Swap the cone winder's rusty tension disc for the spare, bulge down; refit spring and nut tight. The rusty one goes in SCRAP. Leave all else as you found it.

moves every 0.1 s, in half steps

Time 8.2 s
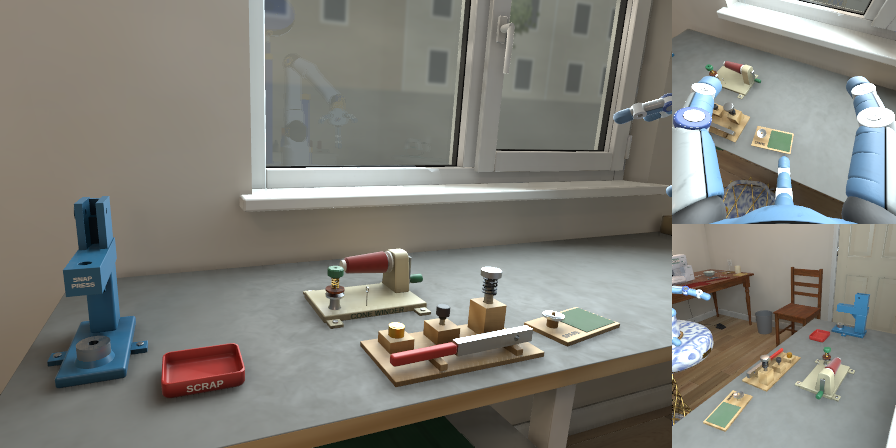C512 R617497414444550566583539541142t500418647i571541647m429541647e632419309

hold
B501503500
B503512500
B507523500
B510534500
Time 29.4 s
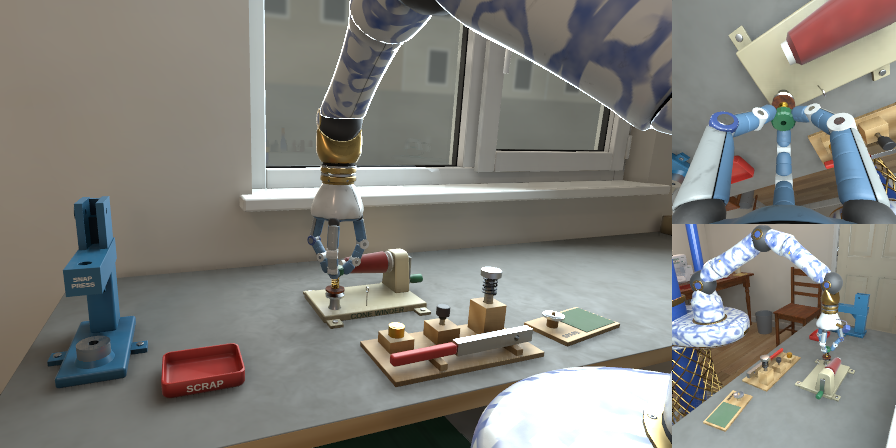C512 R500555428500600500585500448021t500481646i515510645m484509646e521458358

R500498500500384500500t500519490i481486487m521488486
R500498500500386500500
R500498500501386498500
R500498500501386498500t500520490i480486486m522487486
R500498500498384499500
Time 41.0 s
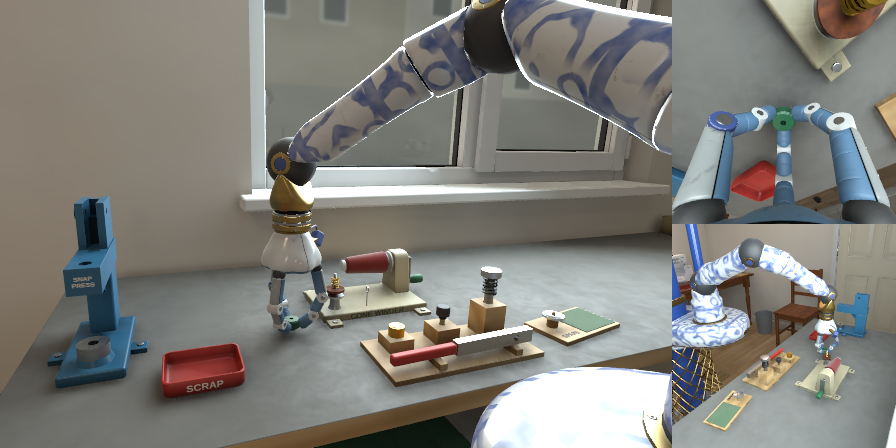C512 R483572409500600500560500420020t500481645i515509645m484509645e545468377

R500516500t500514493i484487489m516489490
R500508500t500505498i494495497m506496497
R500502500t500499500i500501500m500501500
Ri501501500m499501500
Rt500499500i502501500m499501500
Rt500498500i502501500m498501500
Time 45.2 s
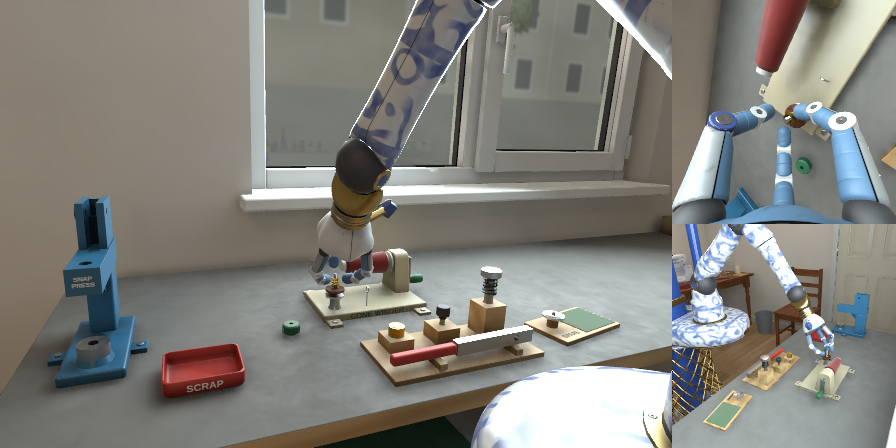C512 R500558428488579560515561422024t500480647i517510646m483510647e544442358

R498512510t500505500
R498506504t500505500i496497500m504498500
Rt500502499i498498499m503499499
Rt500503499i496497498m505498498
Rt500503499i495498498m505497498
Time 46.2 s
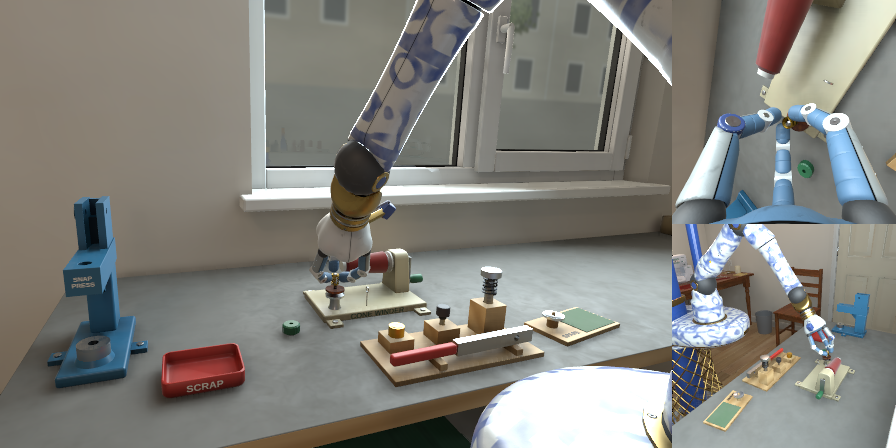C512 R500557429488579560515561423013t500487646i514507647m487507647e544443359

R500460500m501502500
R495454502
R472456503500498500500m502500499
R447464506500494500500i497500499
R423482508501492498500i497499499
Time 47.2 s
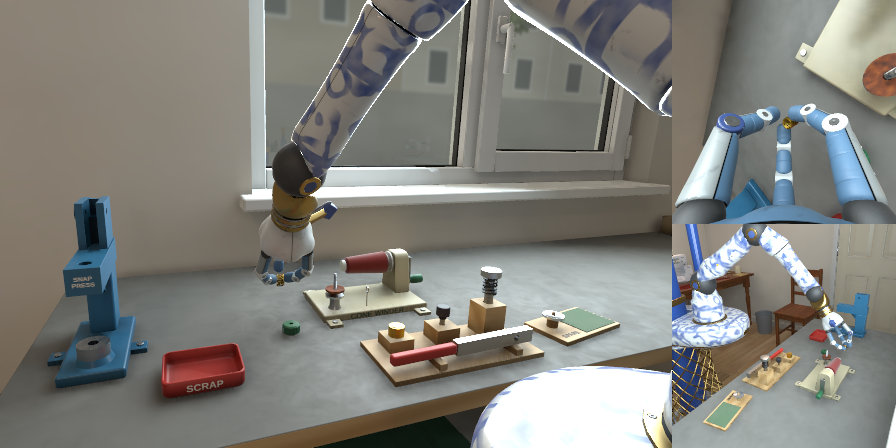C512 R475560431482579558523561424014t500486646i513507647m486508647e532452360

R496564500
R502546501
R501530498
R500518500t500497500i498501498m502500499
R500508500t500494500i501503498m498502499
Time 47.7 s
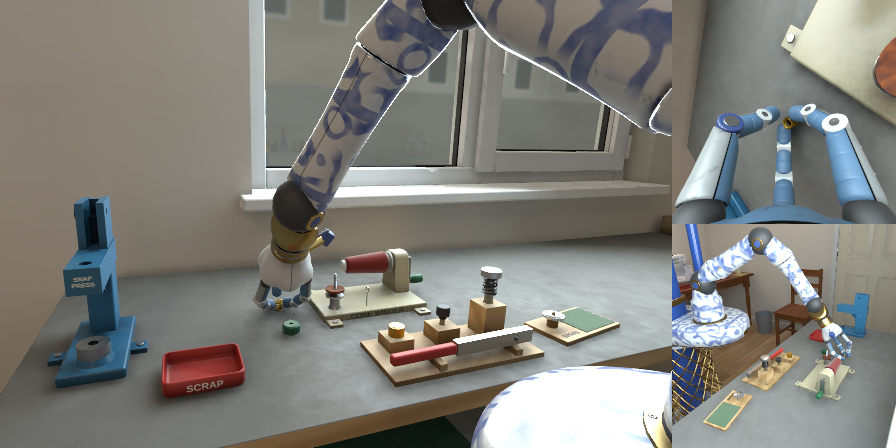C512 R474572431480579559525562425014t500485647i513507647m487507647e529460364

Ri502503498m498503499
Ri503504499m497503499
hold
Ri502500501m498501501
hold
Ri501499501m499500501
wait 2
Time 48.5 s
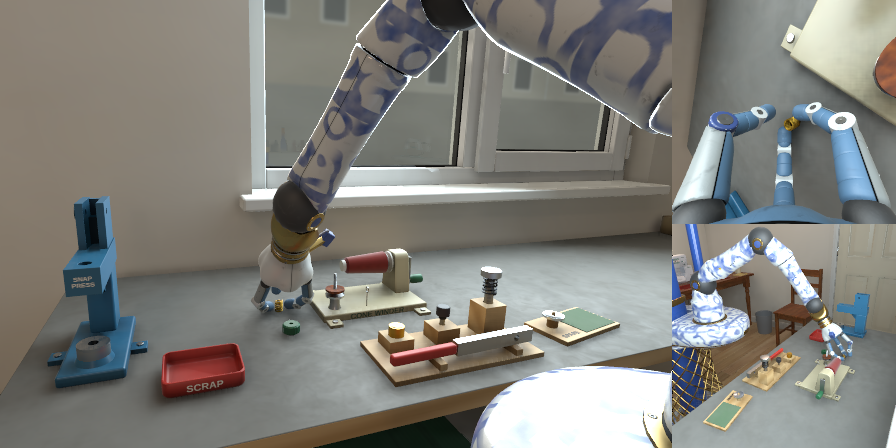C512 R474572431480579559525562425024t500480646i517510646m483511647e529460364

R500488500
R500472500t500497500i503501500m497501500
R503456499t500491500i508504500m492504500
R503444497t500488500i511506500m489506500
R511424494500504500500
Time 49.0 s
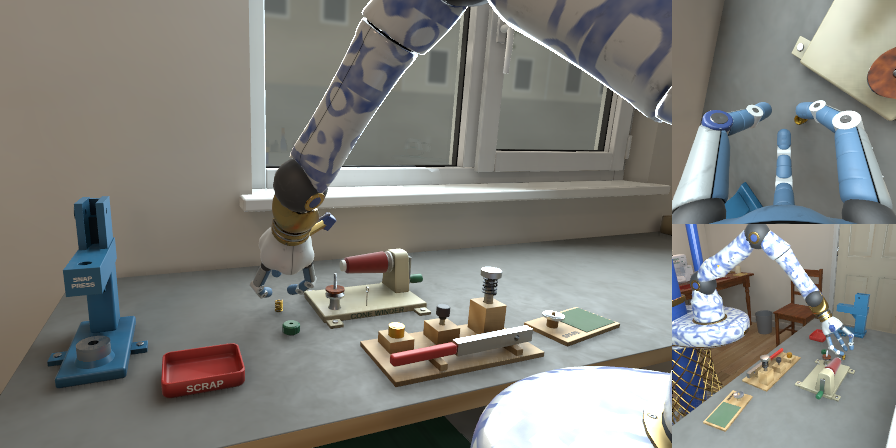C512 R475563431480578559525562425037t500473647i523513646m477513647e531454361

R524412489500508500500m495503500
R546426478498510499500t500498500
R567448470498510499500
R580472465500510500500
R586494461500510500500e535462469
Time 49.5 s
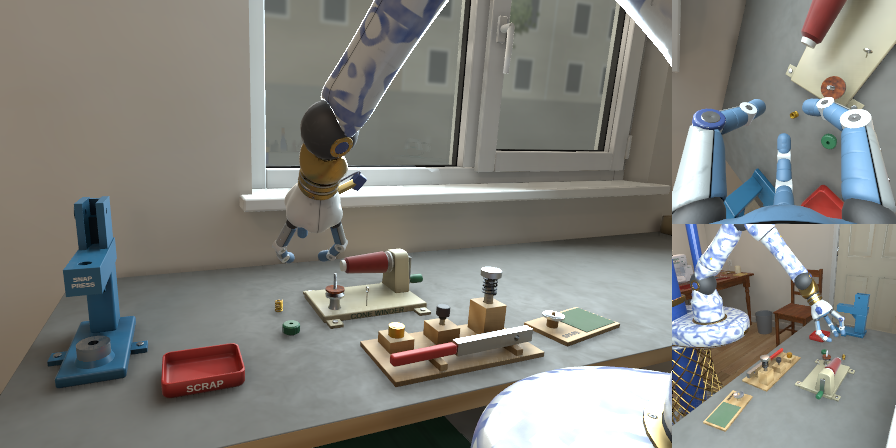C512 R489546425485578560518562424049t500468647i528516646m472516647e540438350

R573510466498508499500
R554518475
R530522485499504497500
R511520494
R503514499
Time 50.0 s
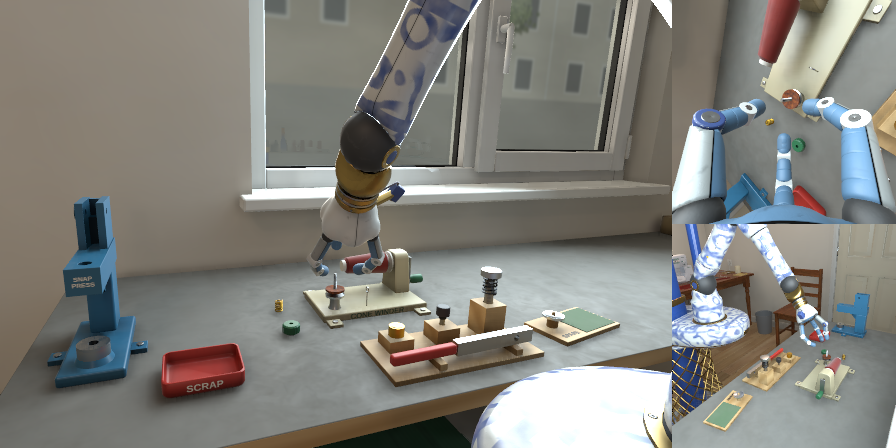C512 R502550419488579561515562423049t500468647i528516646m472516647e544435349

hold
hold
hold
hold
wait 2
R499508508
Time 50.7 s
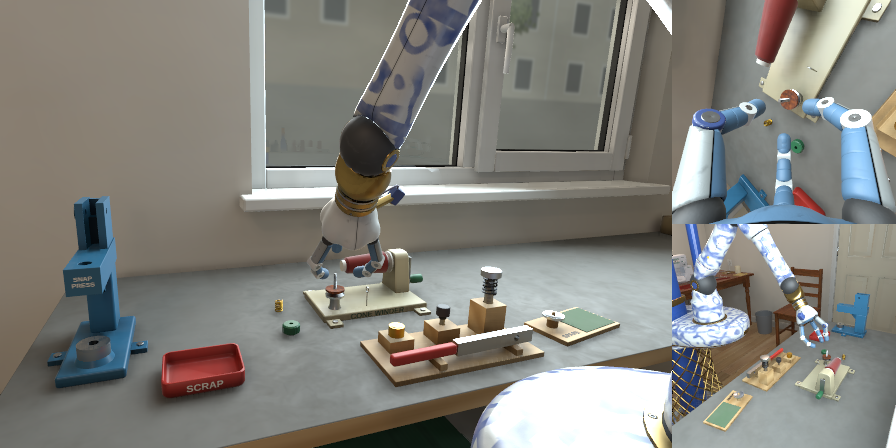C512 R502550419488579561515562423049t500468647i528516646m472516647e544435349

R497518518
R493532532
R492540540
R494538534
R495530526t500503500i498499500m502499500
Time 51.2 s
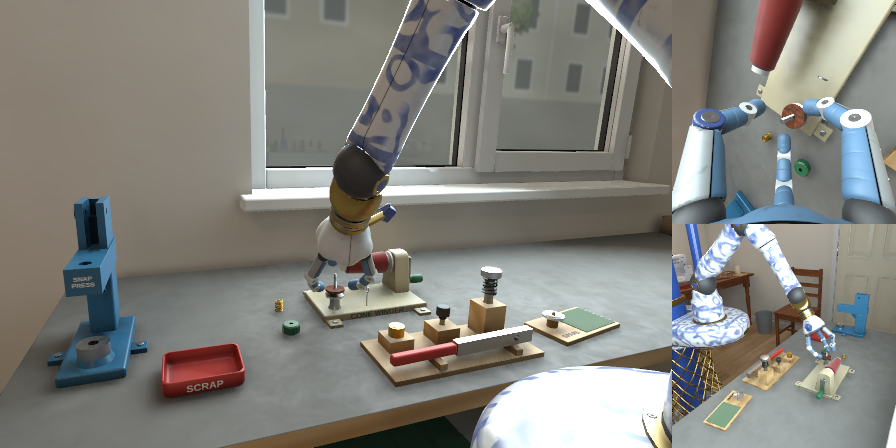C512 R500560428489579560515561422049t500468647i528516646m472516647e541443357

R497520516t500505500i496498500m504497500
R498512510
Rt500505500i496498500m504497500
R500502500t500504500i496498500m504498500
Ri496498500
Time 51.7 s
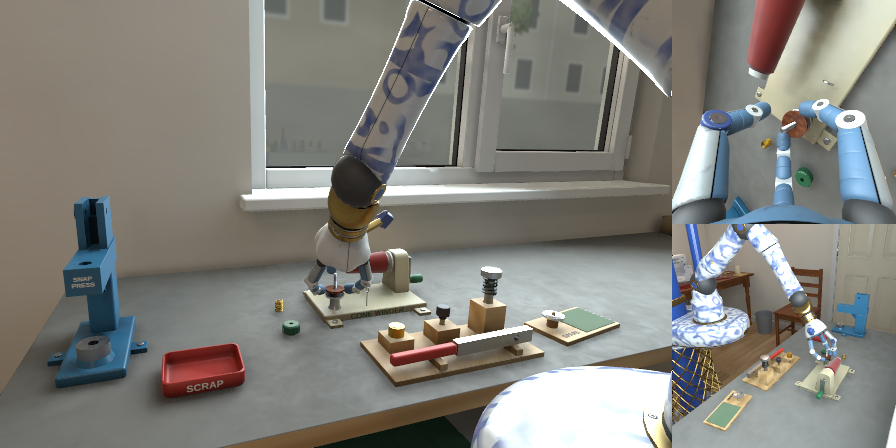C512 R499562430488579560515562423037t500475647i524514646m477513647e541446360

Ri499499499m502499499
Rt500503499i495497498m506497498
Rt500503498m506497497
Rt500504498i493497498m507497497
R500498500t500503499m507498498
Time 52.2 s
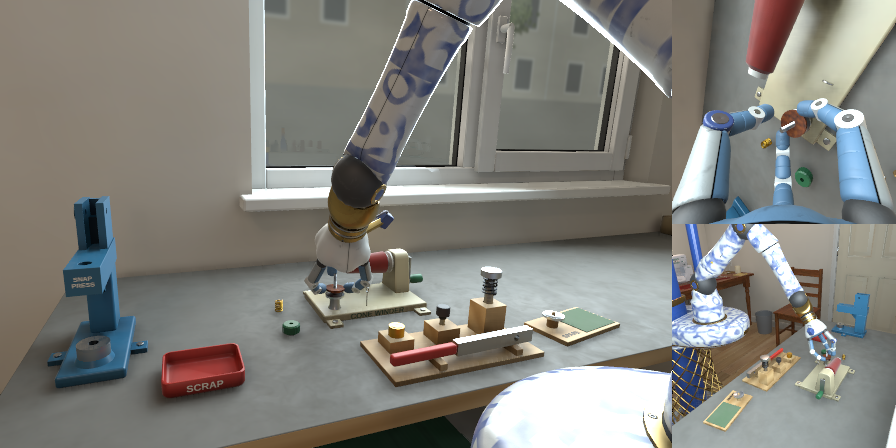C512 R499562430488579560515562423032t500479645i524512646m478511646e541446360

R500488500
R500478500
R500466500
R499458502
R496454498
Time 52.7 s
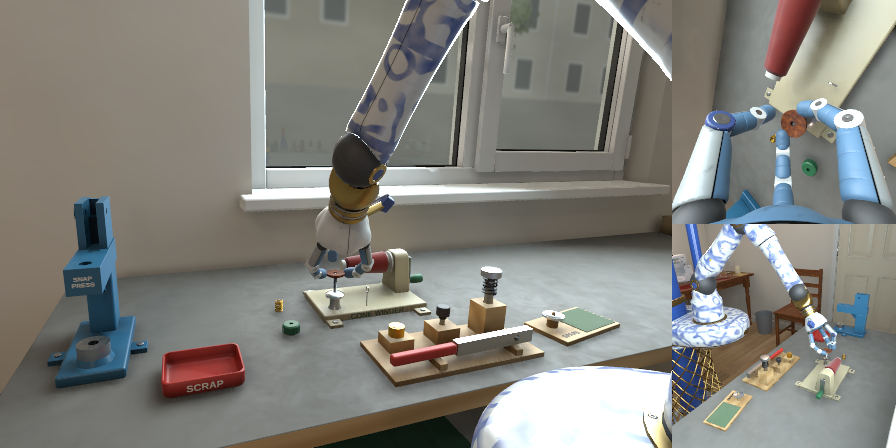C512 R499555430488579560515562423031t500480645i523512646m478511646e541442356

R491454492499500502500
R472460473494500504500
R454468454487500505500
R441480440484500506500
R433490432482500507500
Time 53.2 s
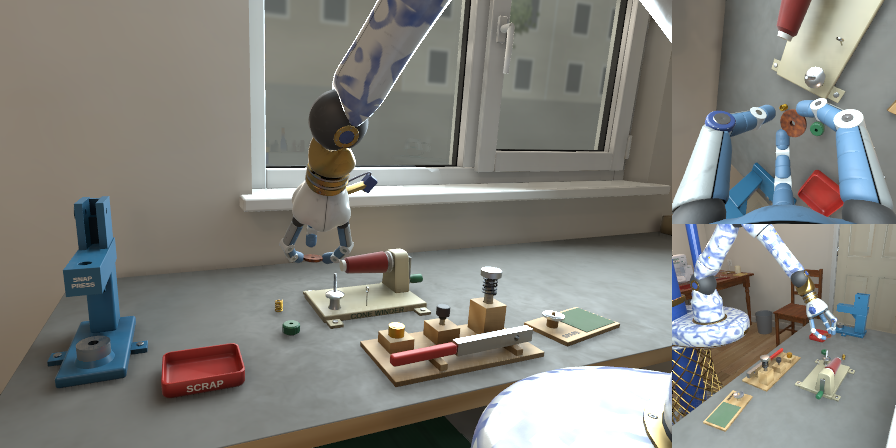C512 R488546418485584553512555417031t500480645i523511646m478511646e542436349

R430498429479500508500
R432500430478500510500
R432500430478500510500
R430500429479500508500
R430500429479498508500
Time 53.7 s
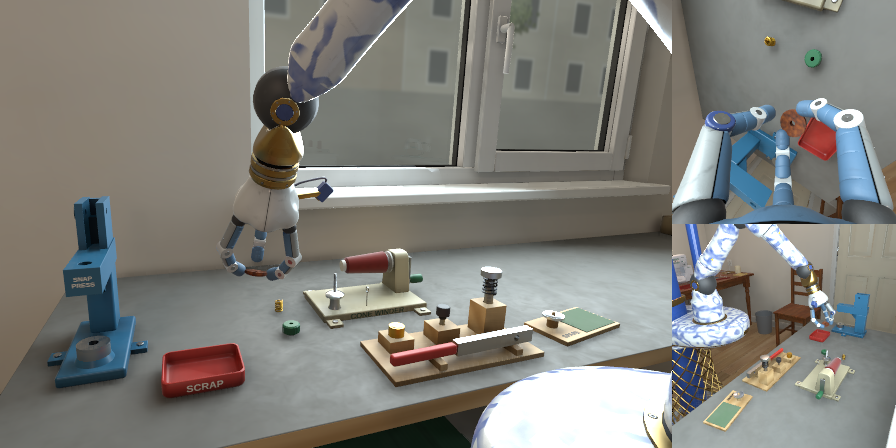C512 R469546398478591536509538408031t500480645i523511646m478511646e541437350

R431502431479498508500
R434514435479500508500
R439526439481500509500
R458538456484500506500
R477544473489500504500
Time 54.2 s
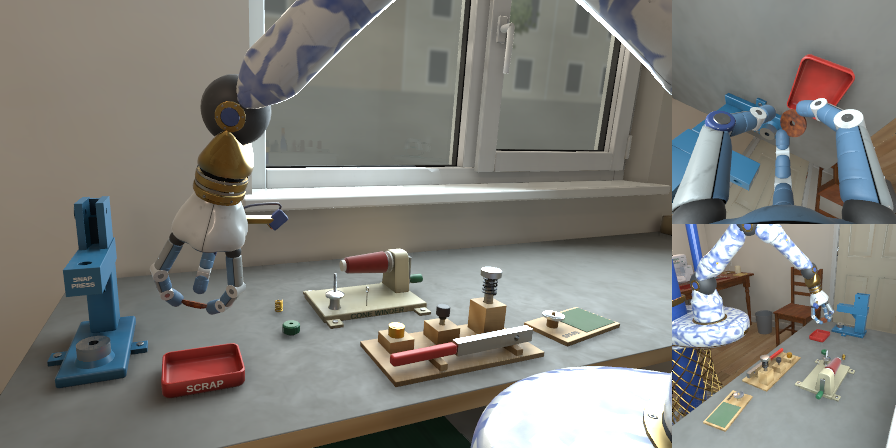C512 R454552382472594520507522403031t500480645i523511646m478511646e534443353

R489538489
R497524497497500501500e494516513
R500512500
hold
hold
hold
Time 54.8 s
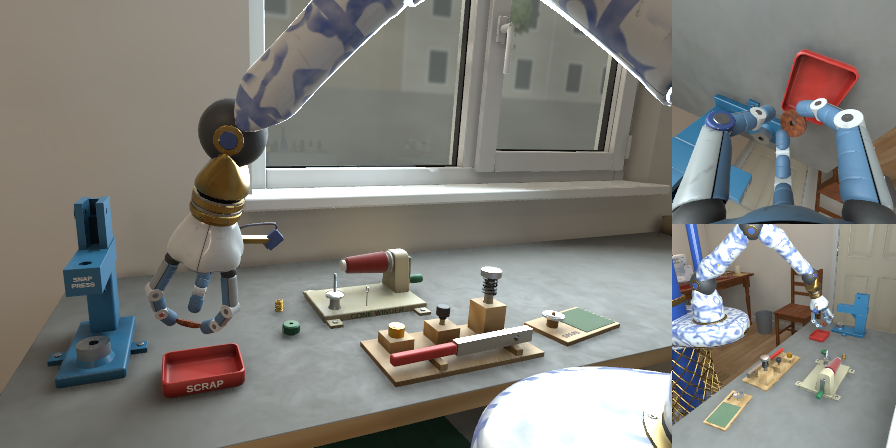C512 R453557381471594518506521402031t500480645i523511646m478511646e532447356

hold
R502510501t500501500i492498498m508497498
R505522504t500503499i489496496m510496496
R504538506m511496496
R504546506t500495502i497502501m501503501
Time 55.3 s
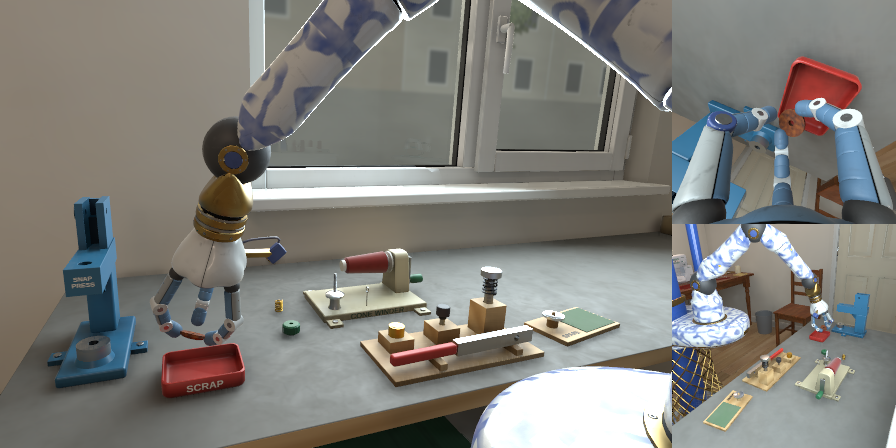C512 R453564382471594518506521402028t500483644i523510646m478508646e530449357

R505540504i497503501m501504501
R504528502i496503501m502505501
R501520498m503503500
R500514500t500496500i497502499m501504499
Rt500491500i503505499m495506499
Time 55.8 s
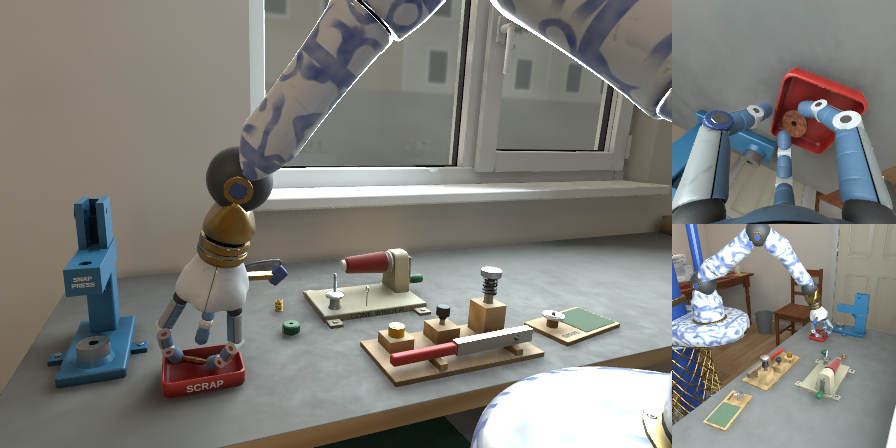C512 R454570382471594518506521402037t500475646i523514648m476515648e527453358

R500500500t500491500i505505498m494506498
Ri506504499m494504499
Ri504501500m497500500
Ri502499500m499498500
hold
Rm501498500
Ri500499500
hold
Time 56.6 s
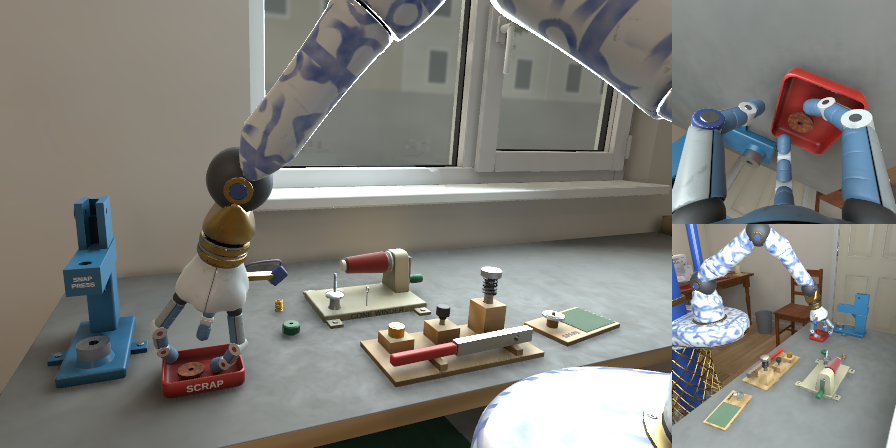C512 R454570382471594518506521402050t500467646i529517646m471517646e527453358

hold
R500486500
R500470500
R500450500i499500500
R504434502
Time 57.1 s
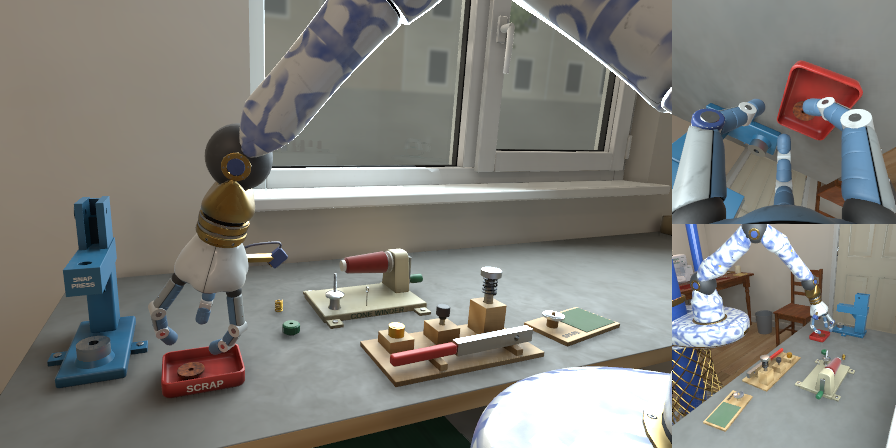C512 R454562382471594518506521402050t500467646i529516646m472517646e530450357

R510414502501504498500
R518400503502506494500
R534402506503508493500
R554412510505510493500
R578438516506512492500
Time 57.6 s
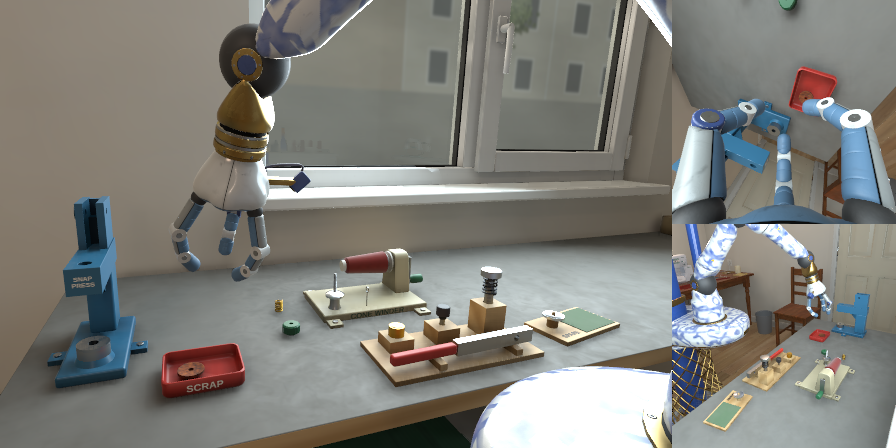C512 R464537384477594524500525403050t500467646i528516646m472517646e543436349

R596464519504512491500
R604484521504512491500
R607496520506510492500
R609500520506510492500
R609500520506512492500
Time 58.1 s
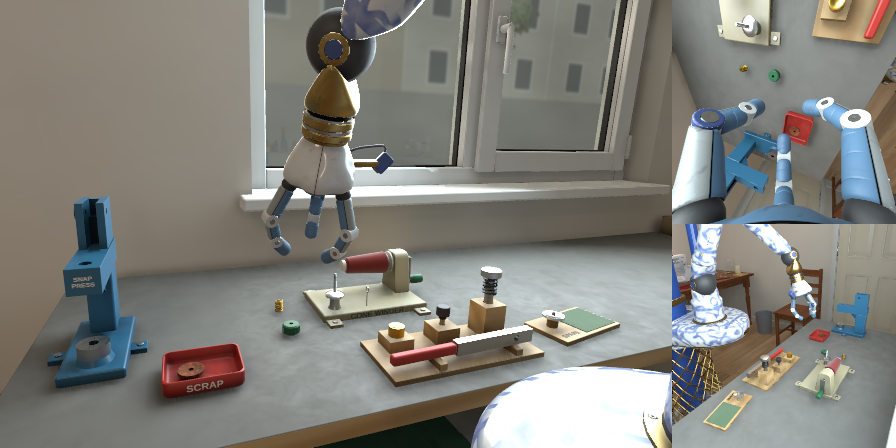C512 R494534390487594531492530405050t500467646i528516646m472517646e556426339

R609500520506512492500
R608500518506512492500
R608500518506512492500
R607500520506512492500
R607500520506510492500
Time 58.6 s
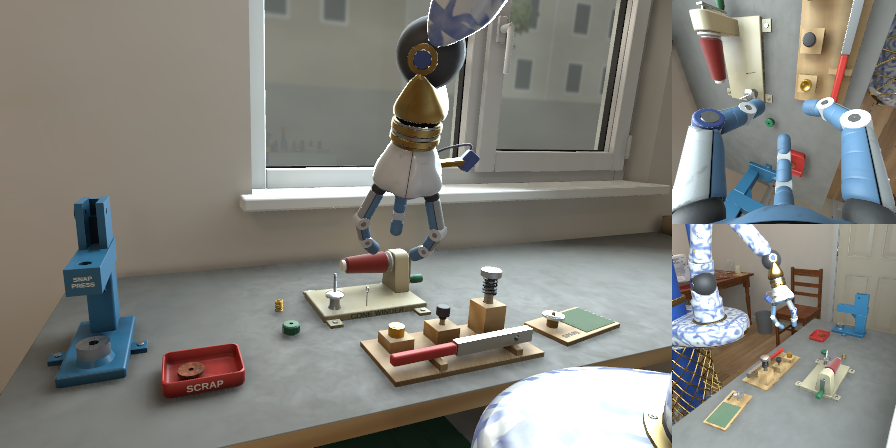C512 R524534396497593537484536408050t500467646i528516646m472517646e564421328

R607500520508510492500
R609498520508512492500
R607498520508512491500
R607500520508512492500
R608500518508512492500
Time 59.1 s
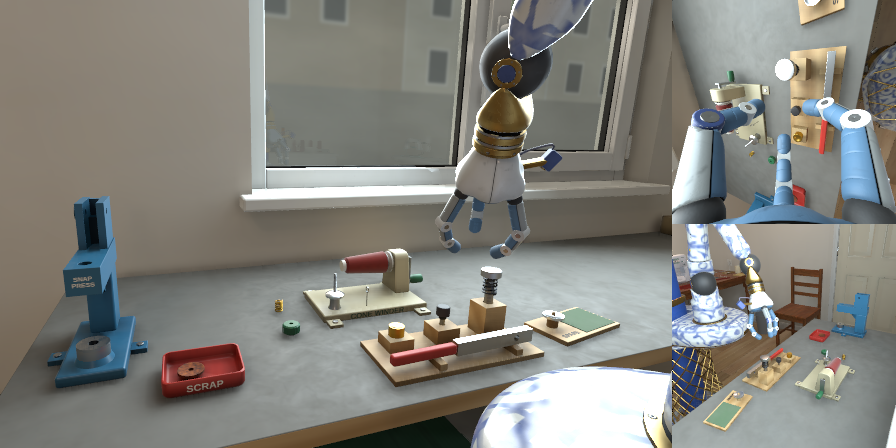C512 R554535402506590543477544413050t500467646i528516646m472516646e568419322

R610498519509510493500
R608500518509510493500
R605506519508512492500
R601516519508512492500
R577528513507508494500e516510535
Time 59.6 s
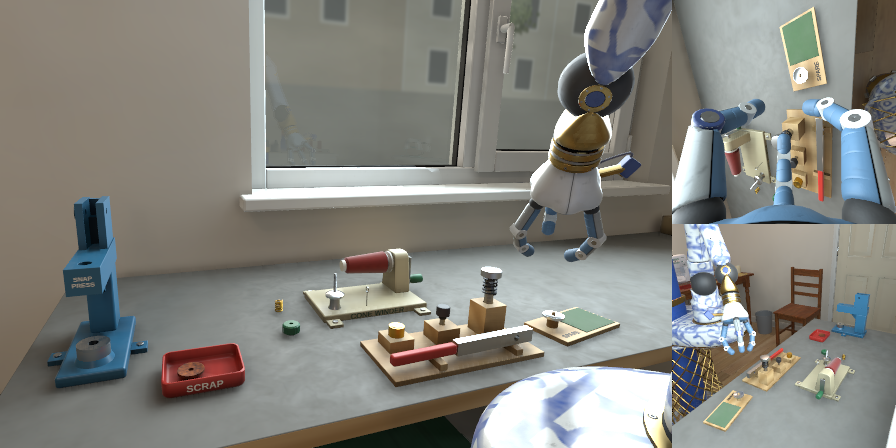C512 R582537407516586549472552419050t500467646i528516646m472516646e572420324

R549538508504506495500t500501500e521514542
R536544507504506495500e532518546
R528550506506504496500e545522552
R518558503
R507556505504502500500
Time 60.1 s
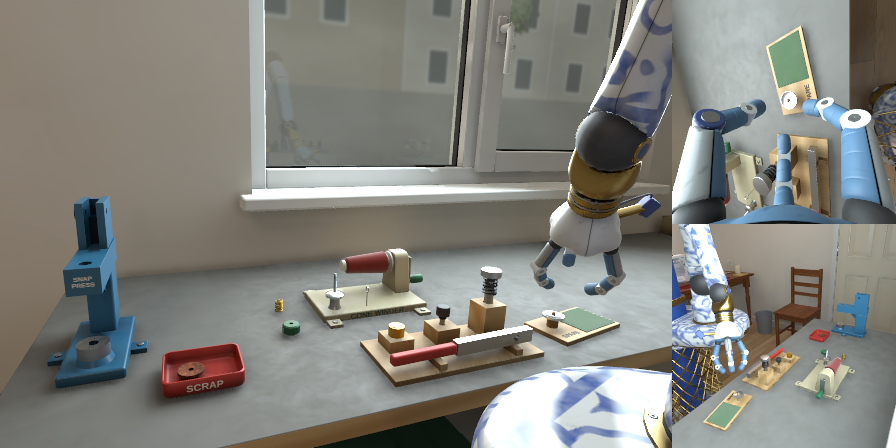C512 R591551408520583551470555422049t500468646i528516646m472516646e582426338

R501540503
R500522500
hold
R500502500
hold
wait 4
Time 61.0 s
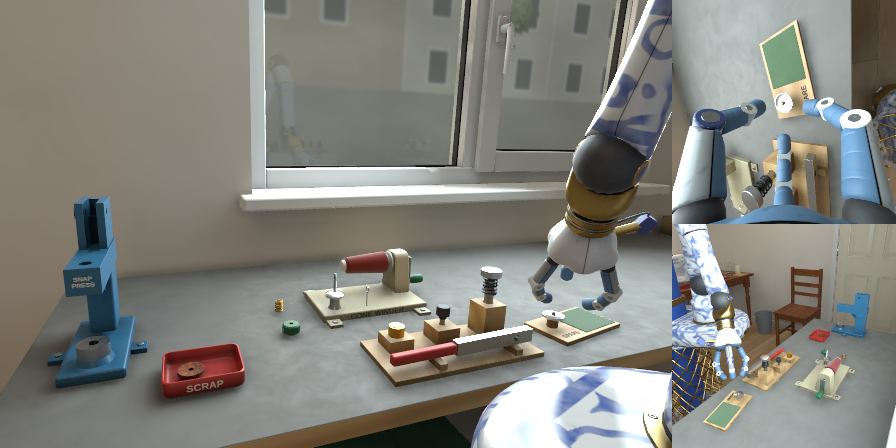C512 R591556409520583552470556423049t500468646i528517646m472516646e587430344

R501508509
R503518519
R504530532
R504540541
R506538537
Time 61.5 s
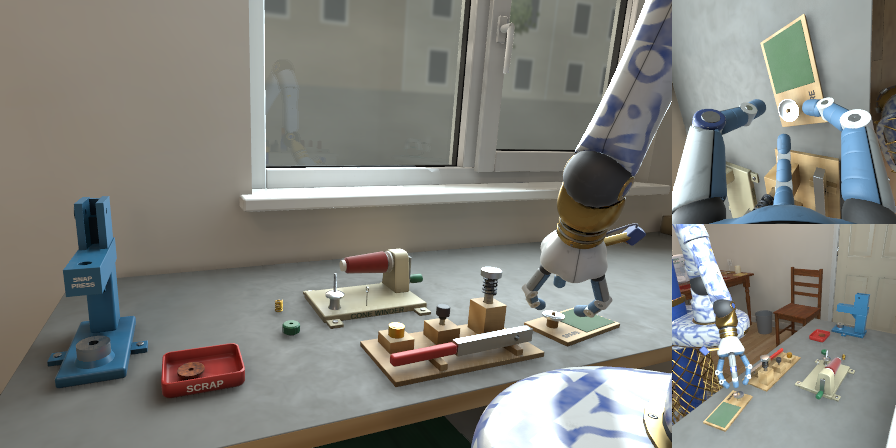C512 R592562415520583552470556423049t500468646i528516646m472516646e590436352

R504530526t500502500i498499500m502499500
R504520515t500505500i497498500m504498500
R504512511i497498500
Rt500505500i497498500m504498500
Rt500504500i497498500m504498500
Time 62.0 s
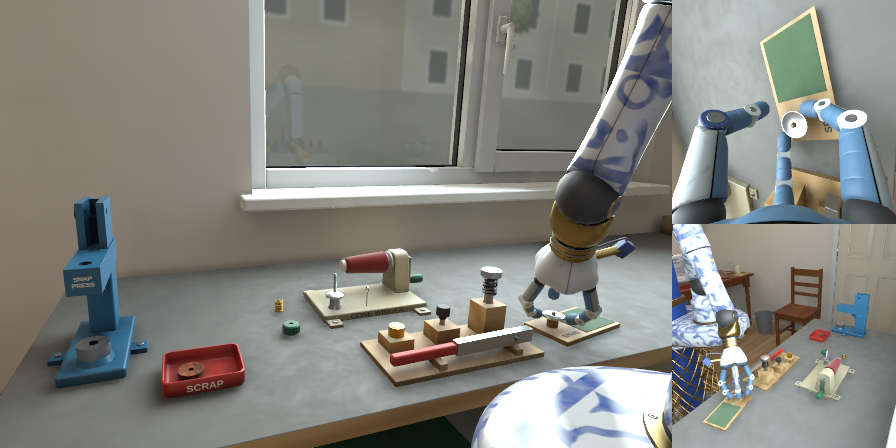C512 R593567420520583552470556423041t500473646i525515646m475515646e592441357

R500500500i497498500m504498500
R500500500i496498500m503498500
Rt500502499i496498499m503498499
Rt500504499i494497498m506497498
hold
R500494500t500504499i494497498m507497498
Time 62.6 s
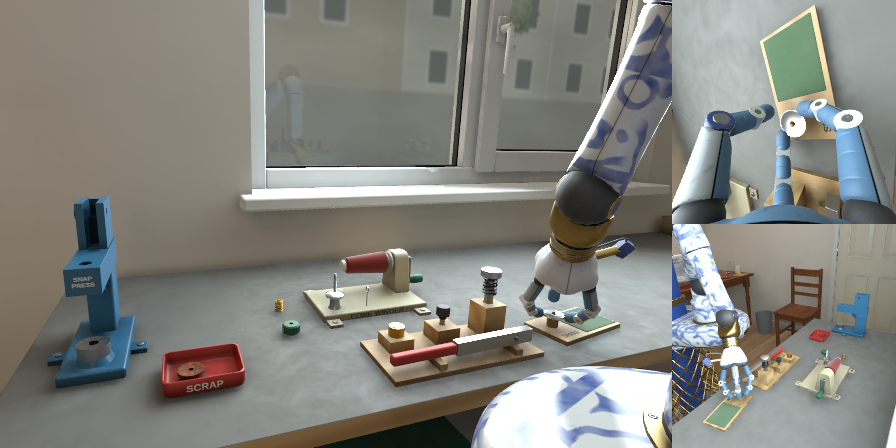C512 R593567420520583552469556423032t500479645i523512646m477512646e592441357

R500486500m507497498
R500476500t500497501i497500500m502500500
R500468500m502501500
R497454501500498500500i496501500
R496434500498496499500t500498501i495501500m503501500
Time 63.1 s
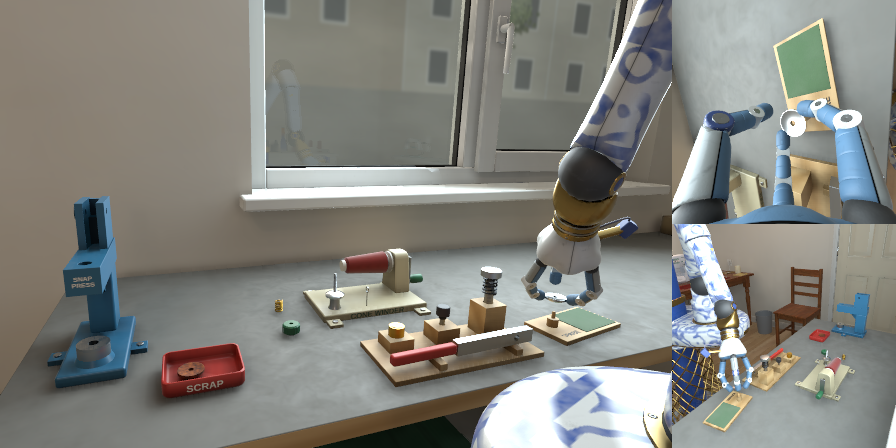C512 R592558420520583552470556423034t500477646i523512647m477512647e588435352

R489422500498492499500m504501500
R478418499498490499500i495500499m504500499
R472426499498488499500i494499499m505499499
R463444504500490500500
R463462506500492500500i494499498m506499498e460488472
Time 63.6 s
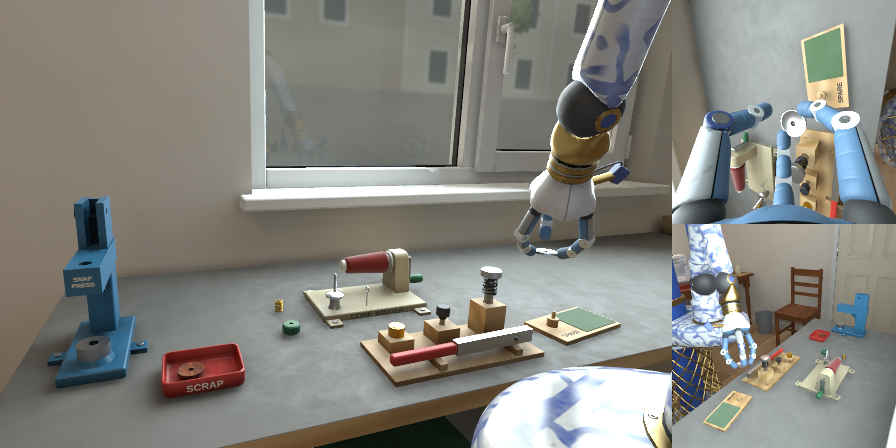C512 R585539420515583553478555420035t500476647i522513648m477513648e571424337

R461472505498492499500i494499498e495492476
R458474502497492501500i493499498m507498498e511492479
R438482502497490501500i493499498m507498498e501494487
R412492503499486502500i493498497m508498497e488498497
R398498504500486500500
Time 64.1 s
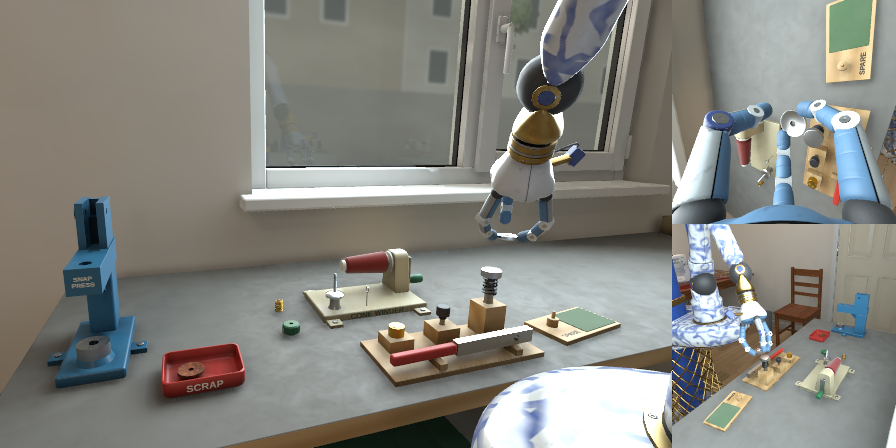C512 R569534421510584553485554417035t500476647i522513647m477513647e569422332

R398500504500486500500i492498497
R397502506499484502500m509498497
R399500507499484502500
R398500504500484500500i491499497
R398500504500484500500
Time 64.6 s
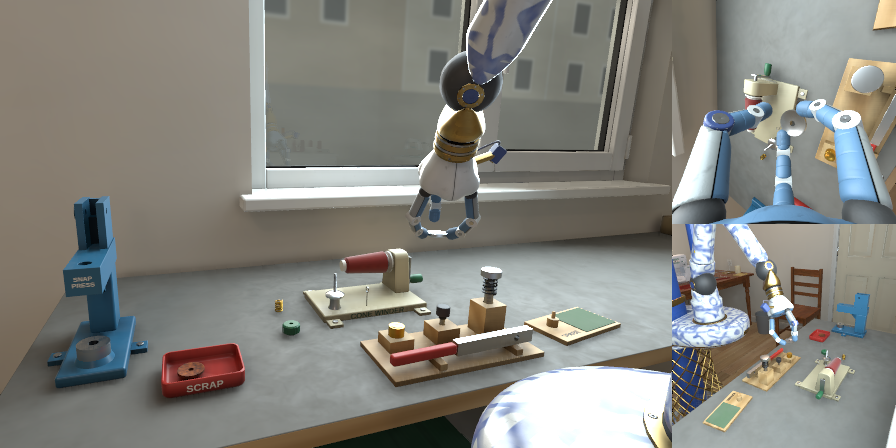C512 R538534422502584554498554416034t500476647i523512647m478512647e562424336

R398500504502484501500m510498497
R400500505502484501500i490499497
R398504504502484501500
R402512506501484503500
R413530504501486503500m511498497
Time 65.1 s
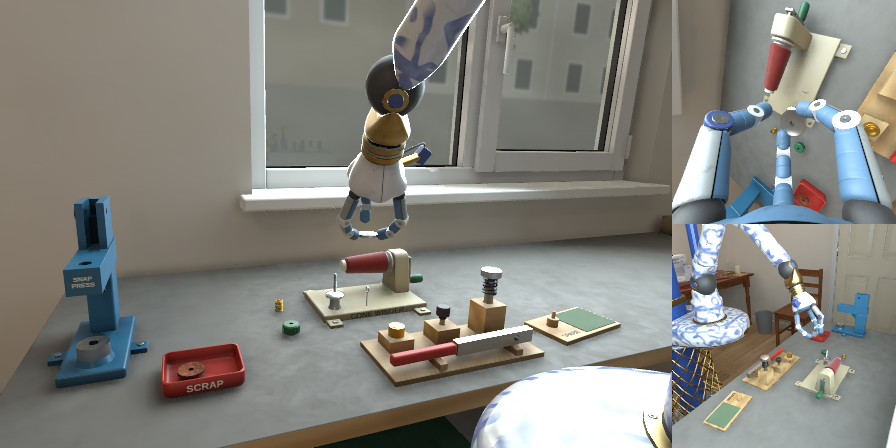C512 R510537423493584554510555417034t500476647i522512647m478512647e554428342

R427550503502486501500i489499496m511498496
R452558501502490501500
R476558501502494501500m512498496
R492542499i488499496
R496526498
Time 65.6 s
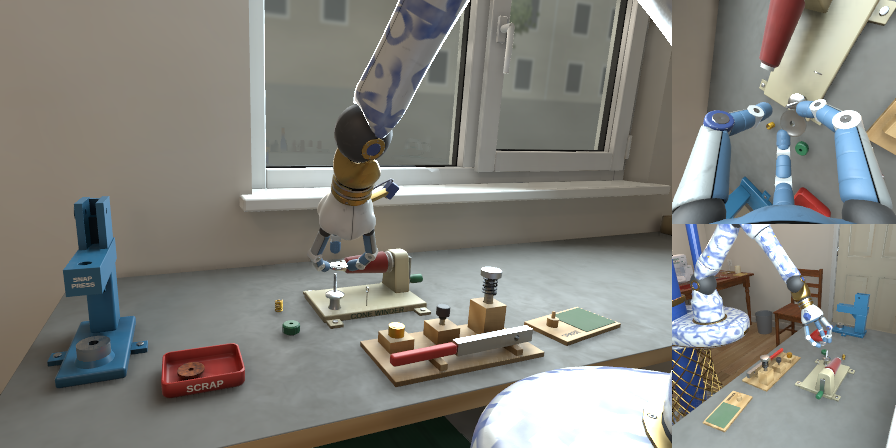C512 R501550423490583555516556418034t500476647i522512647m478512647e542436349

R500512500
Ri487499496
Rm513498496
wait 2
Ri486499496
hold
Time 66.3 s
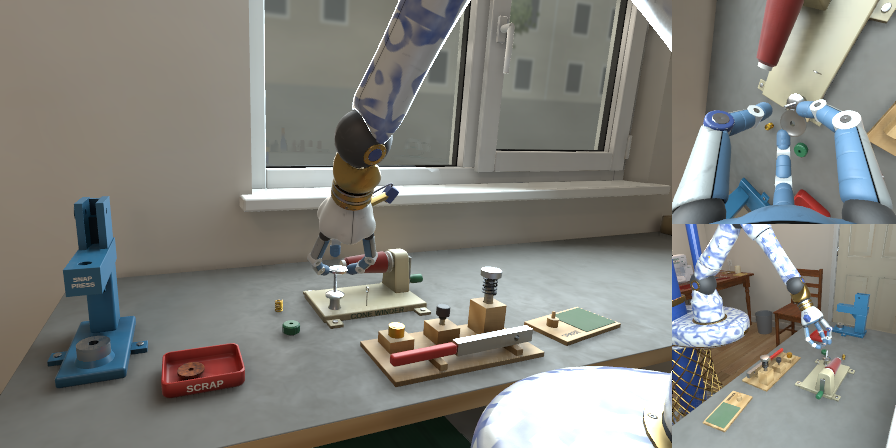C512 R501551423489583555516556418034t500476647i522512647m478512647e541437350

Ri486499495m514498495
hold
Ri485498495
hold
R499500508m515498495
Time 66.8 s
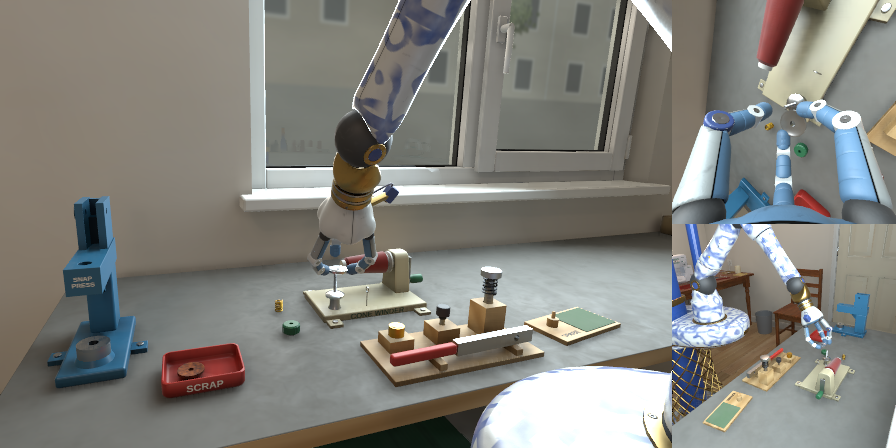C512 R501551424489583555516556419034t500476647i522513647m478512647e541437350

R498500519i485498495
R497504527
R496508529
R496508520i484498494m516498494
R499506508
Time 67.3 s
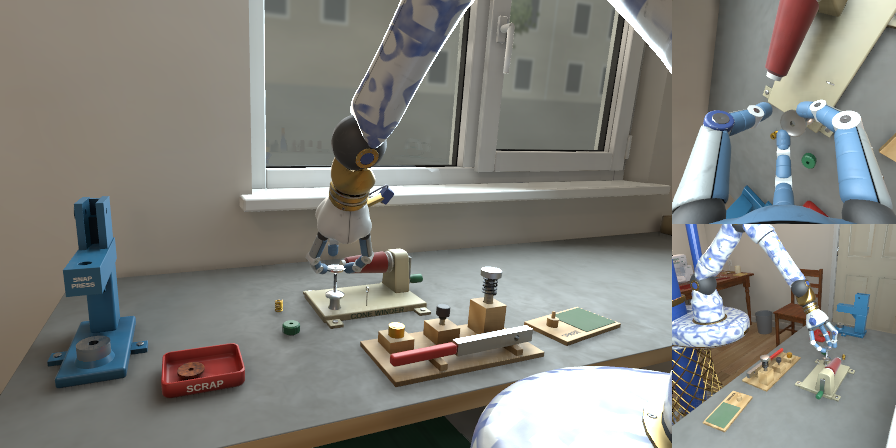C512 R500553430490583555516556418034t500476647i522513647m478512647e541440354

R500506500
R501506498i484497494
R500506500m517498494
R500504500i483497494
hold
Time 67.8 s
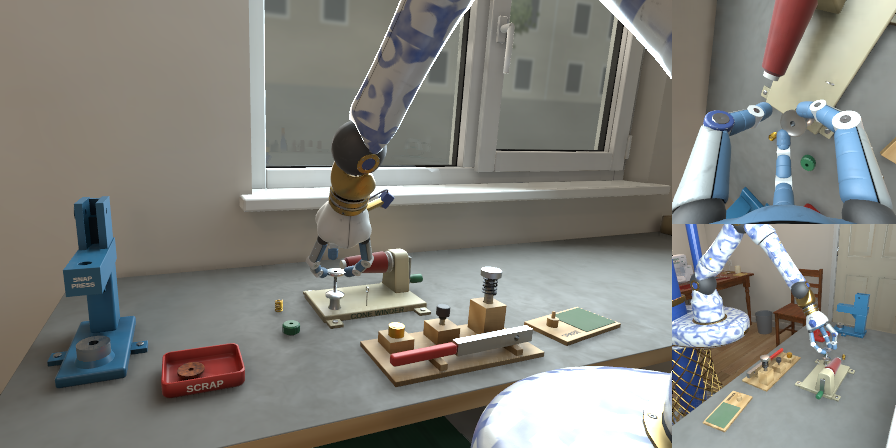C512 R500555430489583555515556418034t500476647i522512647m478512647e540441354

hold
hold
R500510500m518498494
R500522500i482497494
R500528500i482497493m518498493e491516511
R501530498
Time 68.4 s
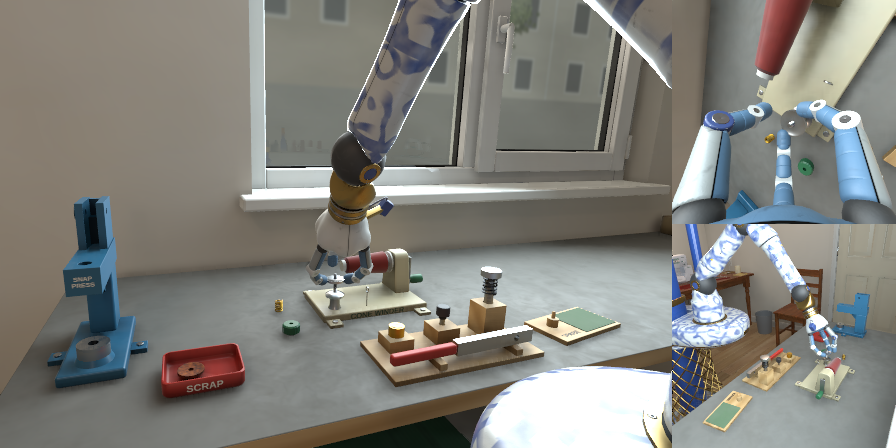C512 R500559430489583555516556418034t500476647i522512647m478512647e538443356

R500522500
R500514500t500497499i484498493m516499493
R500506500t500493500i489501494m511502494
Rt500493500i490502494m510503494
R500500500i491502495m510503495
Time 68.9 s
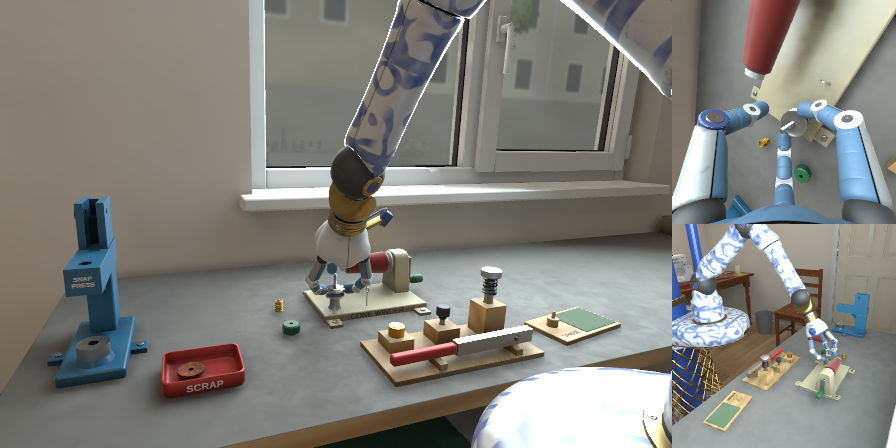C512 R500562430489583555515556419038t500470647i522513645m478514645e537445357

Ri491502496m509502496
Ri492503497m508502497
Ri493503498m507502498
Ri494503499m506502499
Ri495503499m505502499
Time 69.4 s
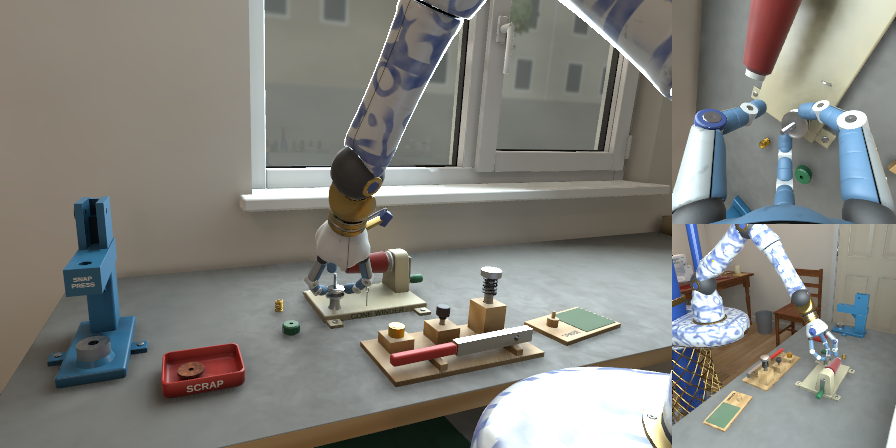C512 R500562430489583555515556419041t500469647i522514645m477515645e537446357

Ri496503499
Ri497503500m504502500
Rm503502500
Ri498502500
Ri499501500m502501500
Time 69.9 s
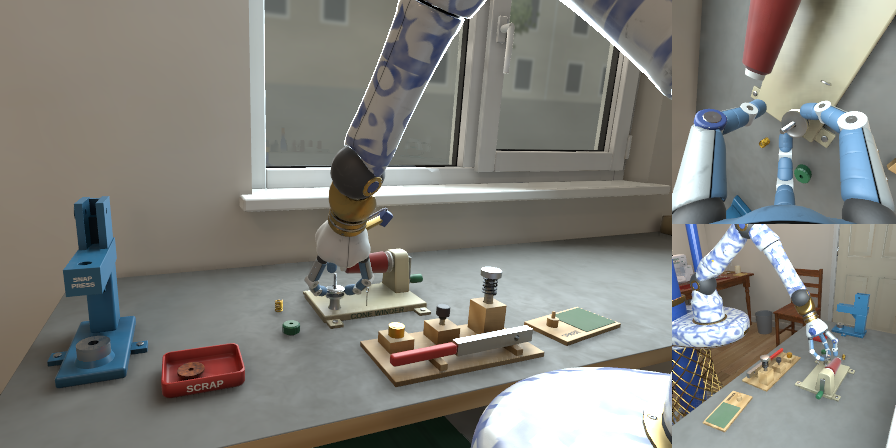C512 R500562430489583555515556419043t500469647i523517645m477516646e537445357

R501494498i500501500m501501500
R501484498m500501500
R498466499500498500500t500506500i502499501m498499501
R496448498t500508500i503498501m498498501
R487440494502496501500t500506498i495494498m505494498
